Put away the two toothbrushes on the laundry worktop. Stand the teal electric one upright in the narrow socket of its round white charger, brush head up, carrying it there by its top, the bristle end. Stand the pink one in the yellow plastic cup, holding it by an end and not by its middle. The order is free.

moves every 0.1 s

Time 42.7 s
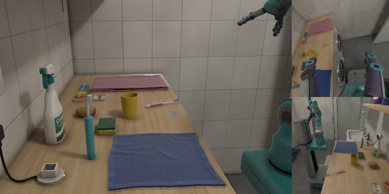C519 R592515474480566572597523506106t500437622i510562623m490562623e618509378

Rt500501500i500499500m500499500
R499500503t500509500i500491500m500491500
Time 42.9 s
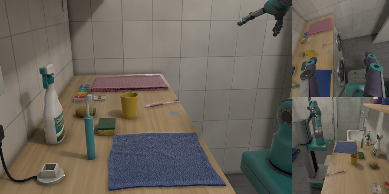C519 R592515474480566572597523506106t500437622i510561623m490561623e618509378

R498500508501500499500t500512500i500488500m500488500
R496501519503499498500t500511499i500489499m500489499
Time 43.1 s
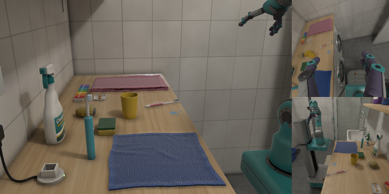C519 R592515476481566573597521506092t500446623i510552624m490552624e618509379

R494502530506498496500t500508499i500490499m500490499
R489503541508497495500t500507500i500489500m500489500
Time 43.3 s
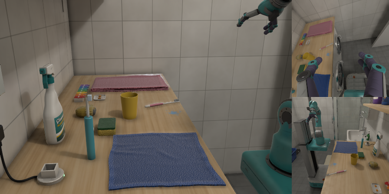C519 R590515484482563576598518509081t500451622i510547623m490547623e618507382

R482505550510496495500t500506500i500488500m500488500
R473507552512493495500t500506500i500488500m500488500
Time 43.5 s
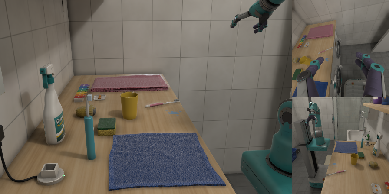C519 R586516494481559579598514513071t500455622i510540623m490540623e617503388

R463509549513489496500t500507500i500488500m500488500
R453510541513487497500t500508500i500488500m500488500
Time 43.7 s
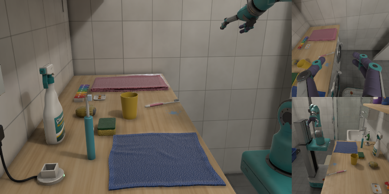C519 R578518504477552582597509522060t500458622i510533623m490533623e616500396

R446512532512485498500t500508500i500489500m500489500
R440514522511483499500t500509500i500495500m500495500
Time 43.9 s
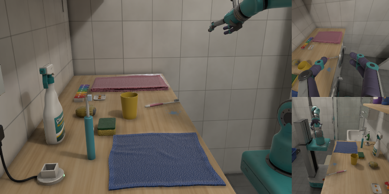C519 R567520511469546583594505533049t500463622i510527623m490527623e615498403

R438515514510482500500t500509500i500496500m500496500
R437515505509482502500t500511500
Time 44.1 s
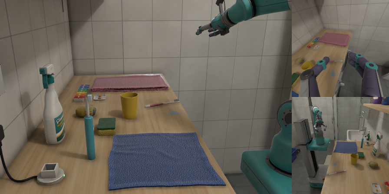C519 R554523513459541581590502544042t500469622i510525623m490525623e613497409

R437515498508481502500t500508498i500491498m500491498
R437516490507481503500t500503500i500499500m500499500
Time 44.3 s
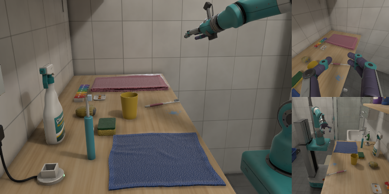C519 R542526513448536577583501555033t500474622i510521622m490521622e610496415

R438516485506481503500t500507499i500495499m500495499
R439517478506481503500t500501501i500503501m500503501
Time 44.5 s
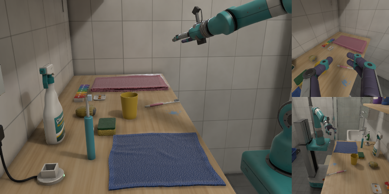C519 R529529510438532572576500566030t500477622i510521623m490521623e607496419

R441518473505481503500
R443518468505482504500
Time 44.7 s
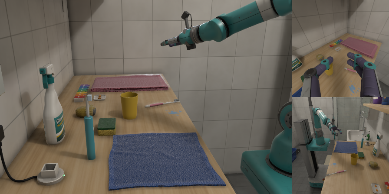C519 R517533504429529564567499575032t500476622i510523623m490523623e603496423

R446518464504482504500
R449518460504481504500
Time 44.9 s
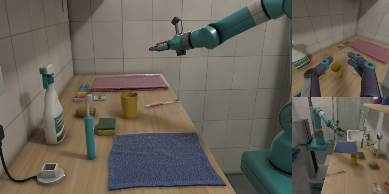C519 R506536497421525556557498582033t500476622i510523623m490523623e599497426

R453519457503481504500
R456519454502481505500
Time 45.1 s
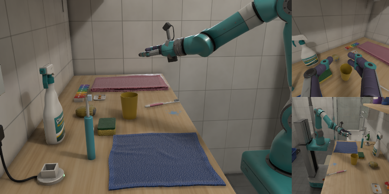C519 R497540488414522546546497589033t500476622i510523623m490523623e595498428

R460519452501480505500
R464519449501480504500
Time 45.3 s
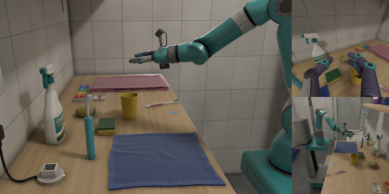C519 R489544478408518534534498594033t500476622i510523623m490523623e590499429

R469520447501481504500
R473520444500481505500
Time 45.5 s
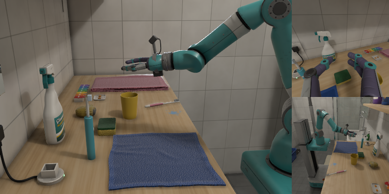C519 R482548467404515522522498597033t500476622i510523623m490523623e586500430

R477520442499480505500
R480521442499480504500
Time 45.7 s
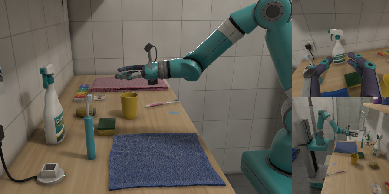C519 R477552455401512509509499600033t500476622i510523623m490523623e581502430

R483521443499481504500
R485518448499483504500
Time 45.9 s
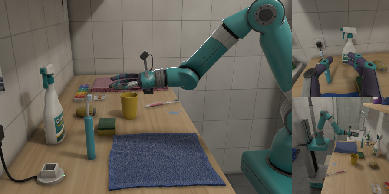C519 R474556444401510496496500600033t500476622i510523623m490523623e576504430

R488515456499485504500
R492511467499489503500
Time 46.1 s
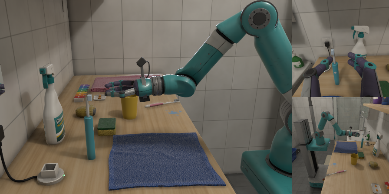C519 R472559435401507487487500599033t500476622i510523623m490523623e572506430

R495508479499493502500
R498504489500496502500
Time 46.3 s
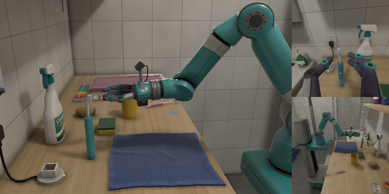C519 R471560431402506483483500599033t500476622i510523623m490523623e569507429

R499501496500498501500
hold
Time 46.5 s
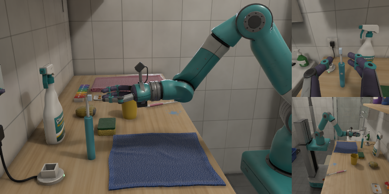C519 R471560431402505482482500598033t500476622i510523623m490523623e568508429

hold
R499500500t500501500i500499500m500499500
R495500499t500504499i500497499m500497499
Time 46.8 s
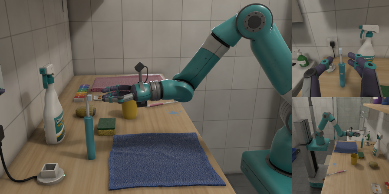C519 R470560431402505482482500598033t500476622i510523623m490523623e568508429

R489501497t500515495i500488497m500488497
R481501496t500504499i500497499m500497499
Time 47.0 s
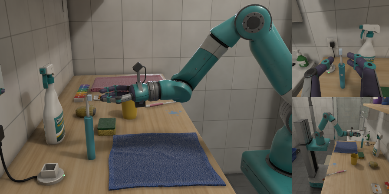C519 R468560430402505482482500598025t500481621i510520622m490520622e567509429

R476501495t500515495i500488497m500488497
R478501495t500496502i500502501m500502501
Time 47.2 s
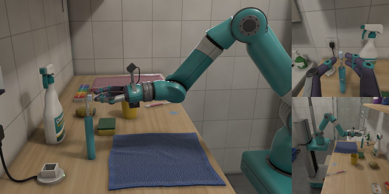C519 R463560429402505482482500598016t500486620i510516622m490516622e564511429

R484500496i500503502m500503502
R492500499t500492503i500505502m500505502
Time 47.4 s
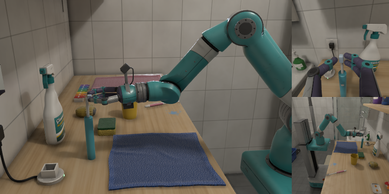C519 R460560429402505482482500598017t500485621i510516622m490516622e562512429

hold
hold
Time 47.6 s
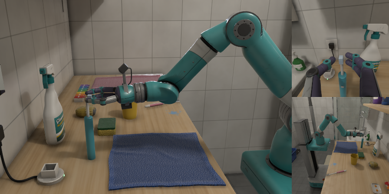C519 R459561429402505482482500598023t500481622i510518623m490518623e562512429

hold
Rt500504500i500496500m500496500
Ri500495500m500495500
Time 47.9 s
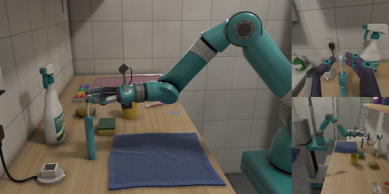C519 R459561429402505482482500598020t500483622i510517623m490517623e562512429

Rt500504500
Rt500504500i500495500m500495500
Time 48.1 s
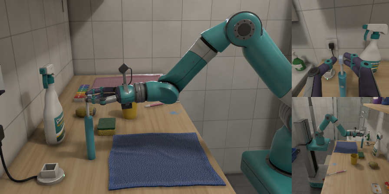C519 R459561429402505482482500598015t500485622i510514623m490514623e562512429

Rt500504500i500495500m500495500
Rt500504500i500495500m500495500
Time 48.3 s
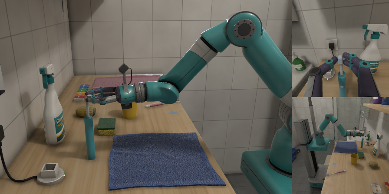C519 R459561429402505482482500598009t500487622i510511623m490511623e562512429

Rt500504500i500495500m500495500
Rt500499500i500495500m500495500
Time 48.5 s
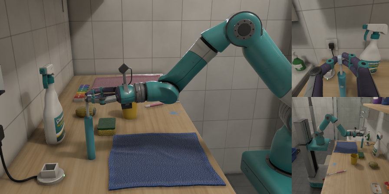C519 R459561429402505482482500598007t500488622i510510624m490510624e562512429

Rt500504499i500497499m500497499
Rt500508496i500495497m500495497
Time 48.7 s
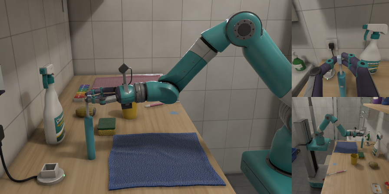C519 R459561429402505482482500598007t500487622i510509624m490509624e562512429

Rt500513494i500493496m500493496
hold
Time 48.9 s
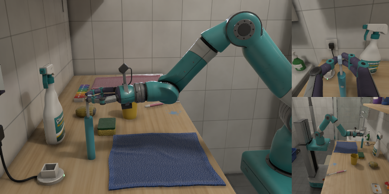C519 R459561429402505482482500598005t500489621i510509623m490509623e562512429

Ri500492497m500492497
Rt500510496
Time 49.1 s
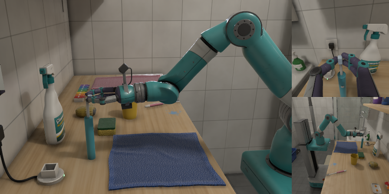C519 R459561429402505482482500598005t500490621i510509623m490509623e562512429

hold
R500499500
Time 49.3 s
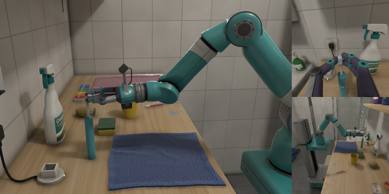C519 R459561429402505482482500598005t500490621i510509623m490509623e562512429

R500494500
R500489500
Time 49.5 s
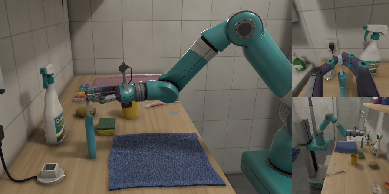C519 R459559429402505482482500598005t500490621i510509623m490509623e562512428

R499482498
R497478496
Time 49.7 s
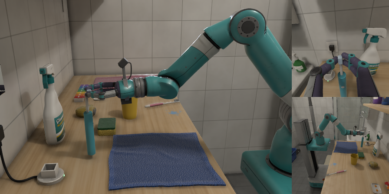C519 R459555428402505482482500598005t500490621i510509623m490509623e564511428

R492476491
R487478486
